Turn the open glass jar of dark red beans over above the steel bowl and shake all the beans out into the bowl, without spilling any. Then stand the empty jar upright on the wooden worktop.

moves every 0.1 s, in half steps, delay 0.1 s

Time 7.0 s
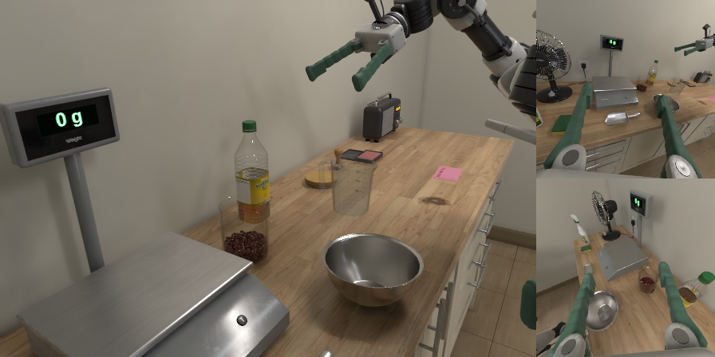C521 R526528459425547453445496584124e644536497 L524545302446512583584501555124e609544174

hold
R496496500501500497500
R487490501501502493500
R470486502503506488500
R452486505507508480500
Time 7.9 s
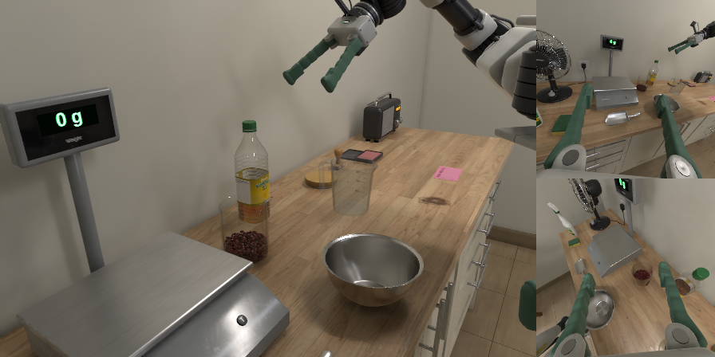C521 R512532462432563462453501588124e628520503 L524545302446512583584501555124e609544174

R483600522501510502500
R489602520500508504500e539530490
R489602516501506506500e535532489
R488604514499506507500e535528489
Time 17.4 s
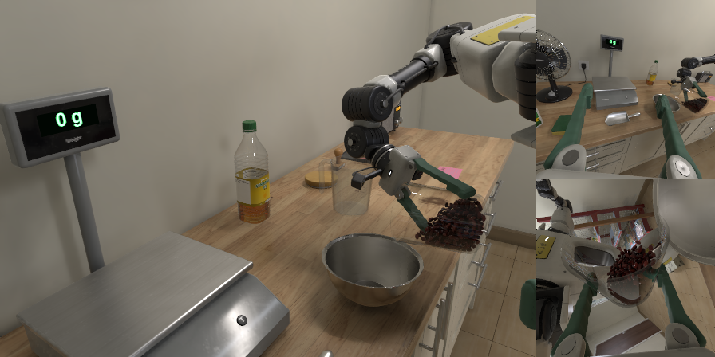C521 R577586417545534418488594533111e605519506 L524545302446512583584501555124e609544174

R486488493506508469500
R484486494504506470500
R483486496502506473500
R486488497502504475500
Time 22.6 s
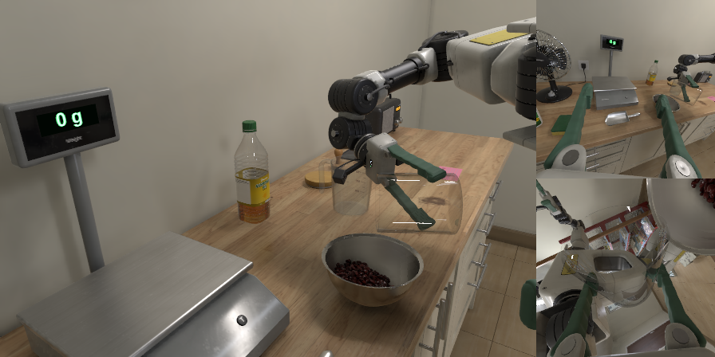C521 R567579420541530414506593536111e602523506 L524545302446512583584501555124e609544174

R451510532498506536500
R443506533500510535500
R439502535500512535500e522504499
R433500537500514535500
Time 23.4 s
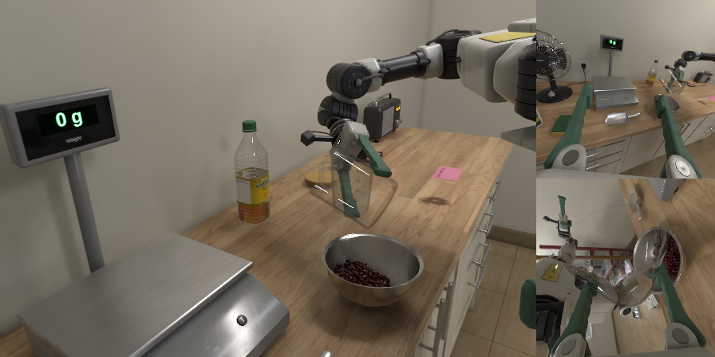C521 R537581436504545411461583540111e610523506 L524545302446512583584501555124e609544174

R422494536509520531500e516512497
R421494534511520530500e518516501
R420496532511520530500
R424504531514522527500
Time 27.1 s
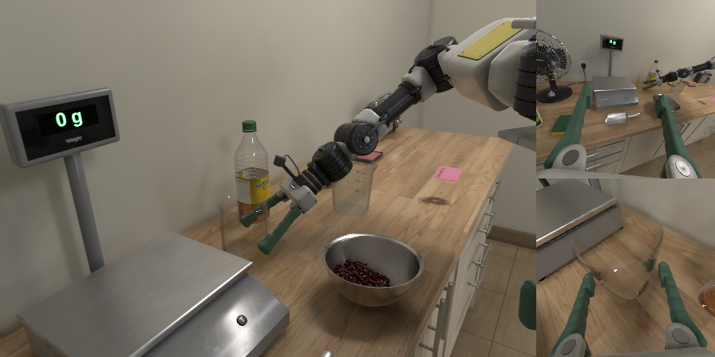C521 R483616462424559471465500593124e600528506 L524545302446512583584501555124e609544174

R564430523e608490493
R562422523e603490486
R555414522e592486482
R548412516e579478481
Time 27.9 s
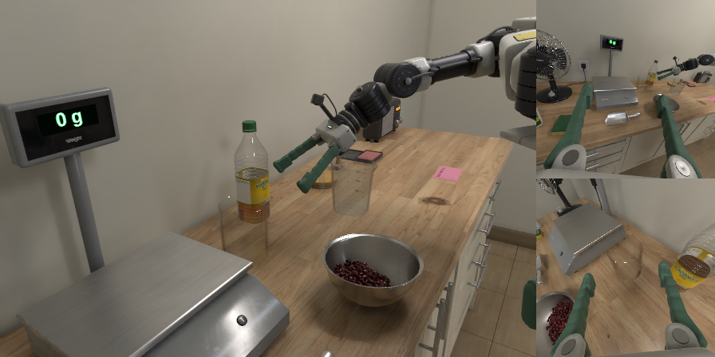C521 R505582470424559471465500594124e637521501 L525545302446512583584501555124e609544174

hold
R498498501500500500500
hold
hold
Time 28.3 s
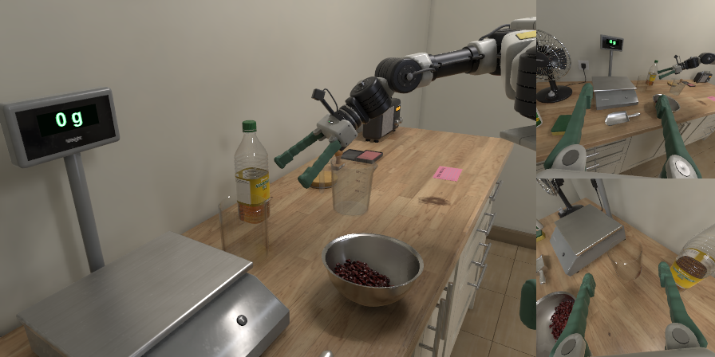C521 R505581471424559471465500594124e638521501 L524545302446512583584501555124e609544174

hold
hold
hold
hold
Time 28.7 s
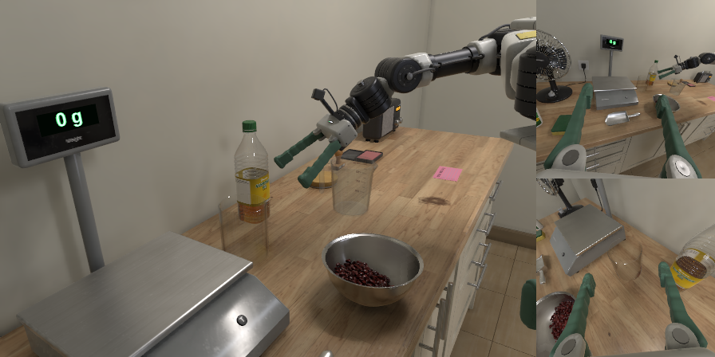C521 R505581471424559471465500594124e638521501 L524545302446512583584501555124e609544174

hold
hold
hold
hold
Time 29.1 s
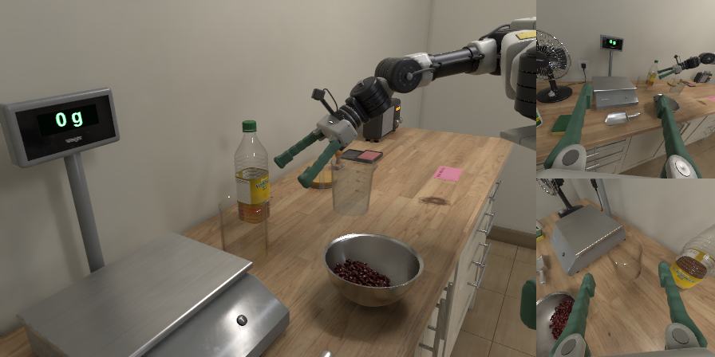C521 R505581471424559471465500594124e638521501 L524545302446512583584501555124e609544174

done
